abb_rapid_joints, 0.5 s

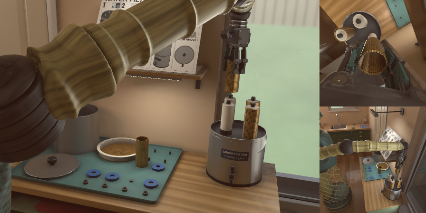R joints 121 30 40 55 -49 -82 54, 957 -416 410, 0 0 -100, 71 71 0, 48. Torso joints 728. Base. Camera -293 -593 631, 89 33 -30, 36 -93 3
MoveAbsJ [120.8,30.5,40.1,54.5,-49.3,-81.6,54.1], vmax, fine, tool0;
g_MoveTo 48.3;
Set_torso [727.8];
Set_base [0.0,0.0,0.0];

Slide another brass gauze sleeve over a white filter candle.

MoveAbsJ [118.7,31.3,40.5,56.2,-50.5,-78.8,55.0], vmax, fine, tool0;
g_MoveTo 38.4;
Set_torso [728.9];
